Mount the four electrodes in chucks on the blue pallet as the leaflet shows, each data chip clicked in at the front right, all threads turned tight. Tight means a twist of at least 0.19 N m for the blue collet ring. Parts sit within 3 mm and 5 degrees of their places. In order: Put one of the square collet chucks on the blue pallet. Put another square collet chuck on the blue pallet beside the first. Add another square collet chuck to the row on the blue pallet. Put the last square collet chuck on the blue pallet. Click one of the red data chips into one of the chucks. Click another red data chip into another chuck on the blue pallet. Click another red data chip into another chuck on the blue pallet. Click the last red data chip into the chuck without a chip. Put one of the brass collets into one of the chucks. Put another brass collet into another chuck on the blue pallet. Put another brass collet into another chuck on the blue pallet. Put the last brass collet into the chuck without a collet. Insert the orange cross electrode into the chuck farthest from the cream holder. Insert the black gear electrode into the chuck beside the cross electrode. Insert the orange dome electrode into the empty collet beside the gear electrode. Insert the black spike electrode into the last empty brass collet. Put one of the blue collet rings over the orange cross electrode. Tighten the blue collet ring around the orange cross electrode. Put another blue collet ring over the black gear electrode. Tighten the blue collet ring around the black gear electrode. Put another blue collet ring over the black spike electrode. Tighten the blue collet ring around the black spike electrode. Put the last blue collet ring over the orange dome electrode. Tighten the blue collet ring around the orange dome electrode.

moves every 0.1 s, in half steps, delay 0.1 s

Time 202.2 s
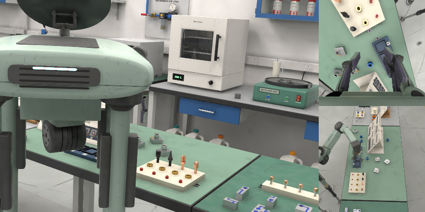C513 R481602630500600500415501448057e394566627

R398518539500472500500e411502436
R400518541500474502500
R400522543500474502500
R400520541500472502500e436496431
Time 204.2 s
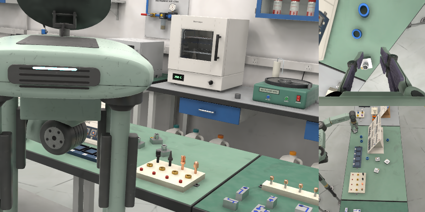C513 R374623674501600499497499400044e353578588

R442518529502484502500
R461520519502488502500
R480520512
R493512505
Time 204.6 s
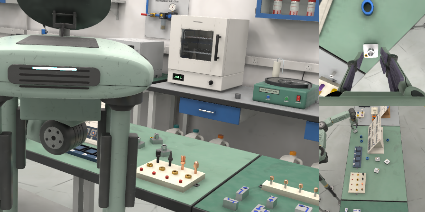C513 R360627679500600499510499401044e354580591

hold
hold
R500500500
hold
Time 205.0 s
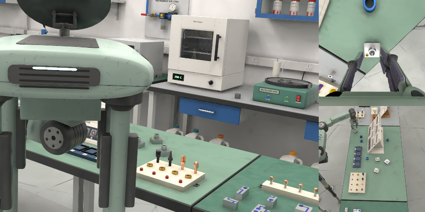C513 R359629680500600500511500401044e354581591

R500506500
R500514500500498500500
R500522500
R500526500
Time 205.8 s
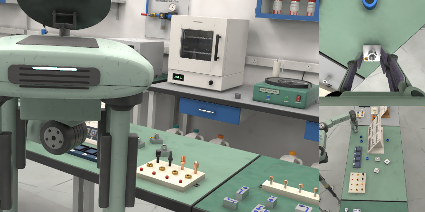C513 R359635680500600500511500401044e354584591

hold
R500500500500500500469
hold
hold
hold
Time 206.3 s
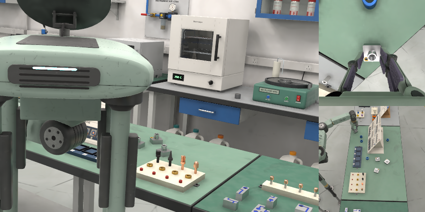C513 R359636680500600500512500401036e353584590

hold
hold
hold
hold
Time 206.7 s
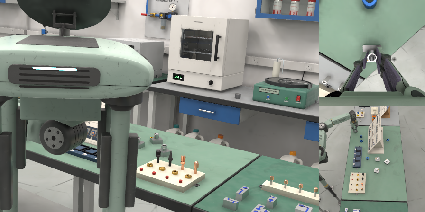C513 R359636680500600500512500401023e353584590

hold
hold
R500480500
R502460498500498500500
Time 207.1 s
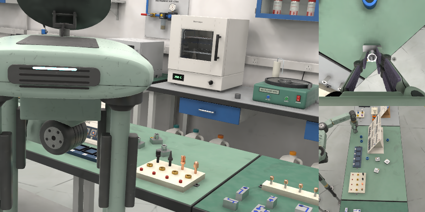C513 R359635680500600500512500401022e353584590

R517450494500484500500
R534452488500468500500
R557466481500444500500
R576480472500422500500
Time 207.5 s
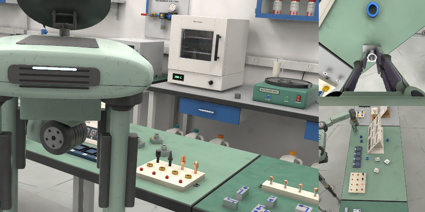C513 R366626678500600500535500406022e354578589

R587490467500410500500
R593492466500404498500
R595492466500402498500
R597490466500402498500
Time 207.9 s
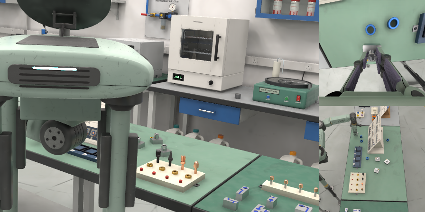C513 R383625671500600500582501442022e353575587

R595490466498402498500
R595492464498400498500
R595492464500400500500
R593492466500404500500e521464513
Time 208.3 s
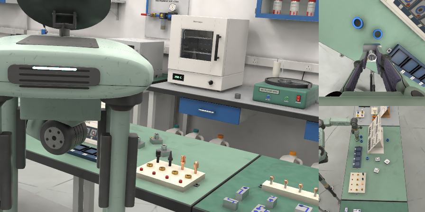C513 R405623663500600500598500520022e357565587

R593494468500406500500e517488524
R584500471498414498500e512510532
R570508475500428498500e510518532
R553516481500442498500e509510523
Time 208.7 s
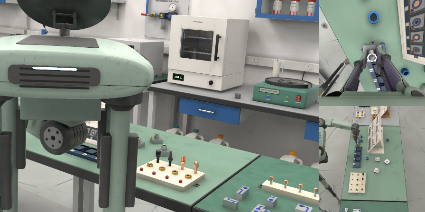C513 R422623657500600500572500570022e359564591

R530520488500466500500
R515520494500484500500
R504512499
hold
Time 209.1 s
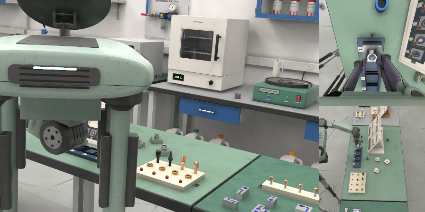C513 R428628655500600500555500584022e361565595

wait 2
R500498500
R500502502
R500504502
R500506500
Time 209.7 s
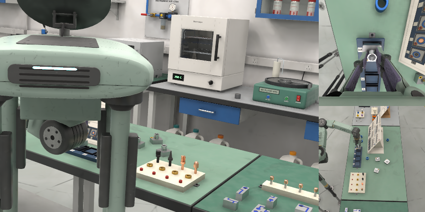C513 R428628655500600500555500584022e361565595

R502506498
R502508500
R500506500
R500506500
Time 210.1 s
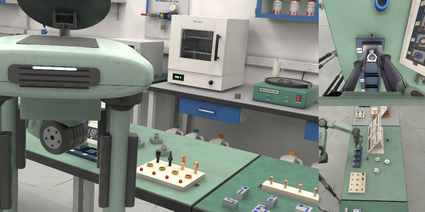C513 R428631655500600500555500584022e361566595

R500504500
hold
hold
hold
R500500500
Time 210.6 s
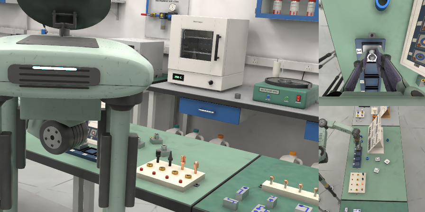C513 R428632655500600500555500584022e360567595

hold
R500498500
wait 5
R500500500500500500511
hold
hold
hold
hold
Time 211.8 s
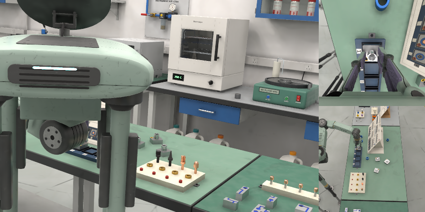C513 R428632655500600500555500584034e360567595

hold
R500480500
R502460500
R512450498498508500500
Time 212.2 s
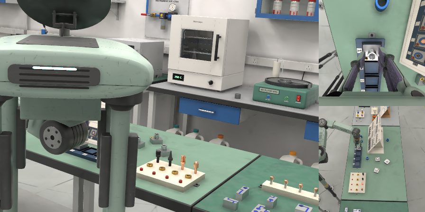C513 R428627655500600500555500584034e361565595

R527456495498520500510
R553470495498536502500
R577484494498552504500
R592496492496562503500
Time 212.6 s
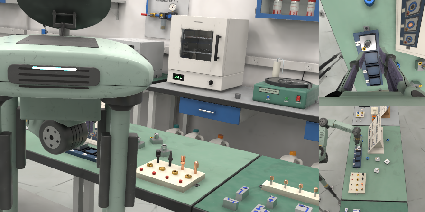C513 R438621654498600499574502568044e366562601

R602504493498568504500
R599508501498568504500
R599506513498570504500
R597506533499570504500
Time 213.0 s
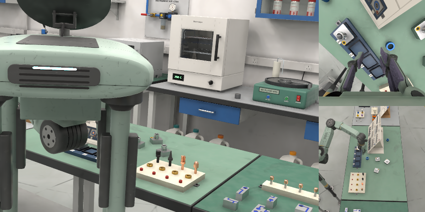C513 R460621655494600498597506522044e381564617

R588506550501568504500e588522568
R578508567501556504500
R567508577502540502500
R558506580502522500500
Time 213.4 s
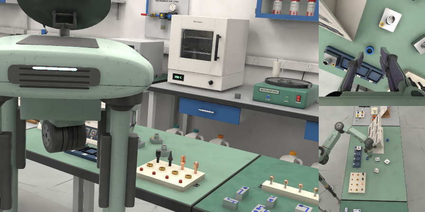C513 R477623668491600501598509482044e400568630

R551506575
R540512562
R530518550
R518520533
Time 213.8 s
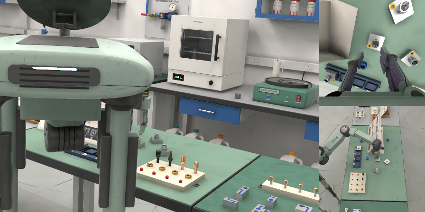C513 R486625681491600501597509478044e413571635

R508520519
R503514508
hold
hold
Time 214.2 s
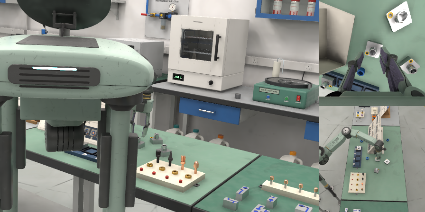C513 R487628683491600502597509478044e415572636

hold
R500508500
R500518500
R500526500
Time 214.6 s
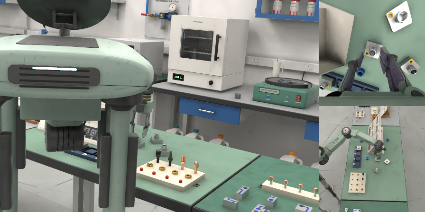C513 R487629683491600502597509479044e415572636

R498526500
R500522500
R500514500
R500508500
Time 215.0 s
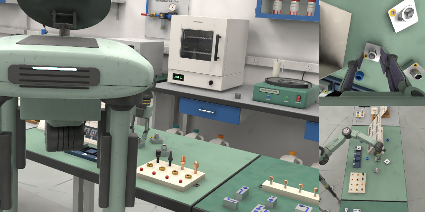C513 R487634683491600502597509479044e414575637

hold
hold
R500500500500500500470
hold
hold
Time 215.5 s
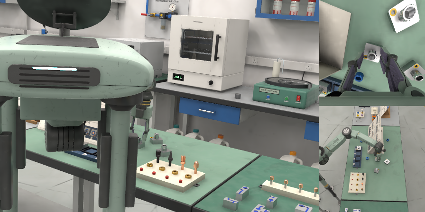C513 R487635683491600502597509479039e414575637

hold
hold
hold
hold
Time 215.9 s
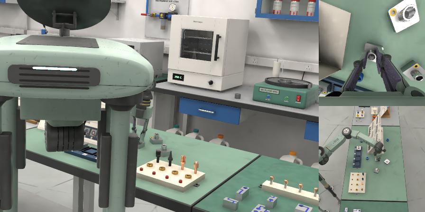C513 R487635683491600502597509479023e414575637

hold
hold
hold
R500478500
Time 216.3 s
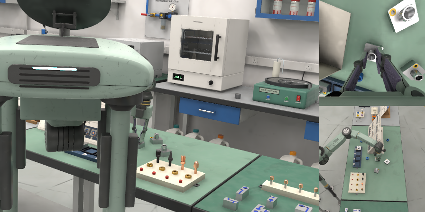C513 R487635683492600502597508479023e414575637

R501458496500498502500
R505450480500488500500
R507454463500476500500
R508466439500462500500
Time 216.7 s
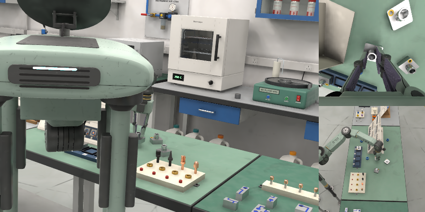C513 R488628681491600501598509485022e414572636

R504476420500450500500
R485484415500444500500
R459484424498442500500
R432484437498440498500
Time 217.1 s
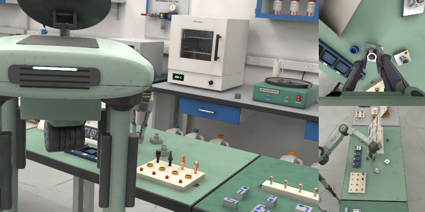C513 R486623664491600499597509521022e409566633

R412482446498436498500e409480452
R403482457498436500500e406488446
R398482465498434502500e408510448
R399484469498436500500e409512440
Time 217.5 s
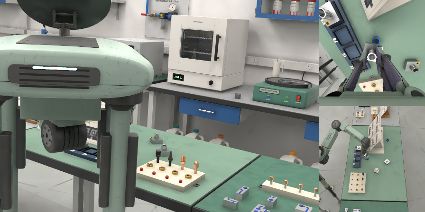C513 R468620654494600495578507563022e390562623

R399486471500436500500e416498429
R407496474500442500500
R424510480500452500500
R447528487498466502500
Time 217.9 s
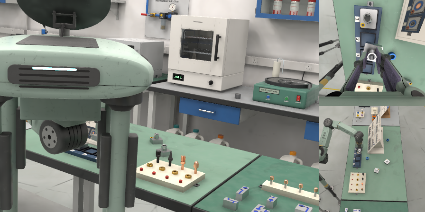C513 R448619648497600494544507590022e373562609

R471538492498480502500
R488538496
R496528499
R500514500
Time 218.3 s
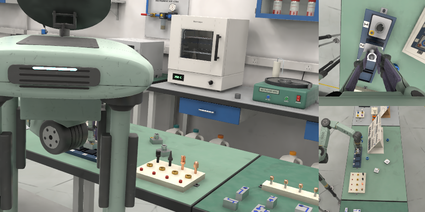C513 R442627646498600493532508594022e367564603

hold
R500498500
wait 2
R500496500504500499500
R500496498506500497500
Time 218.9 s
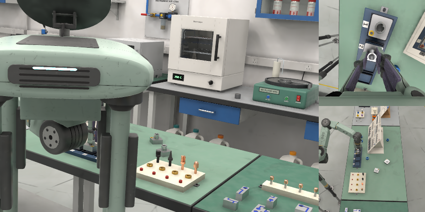C513 R442628646498600493532507594022e366565603

R498498498508500497500
R500498500508500497500
R500498500506500499500
hold
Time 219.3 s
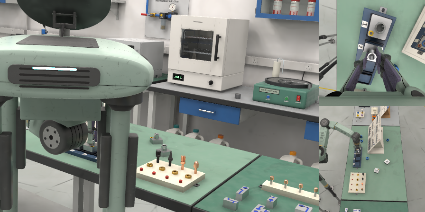C513 R442628646500600499532501595022e365565601

hold
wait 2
R500502500500498500500
R500506500
R500508498
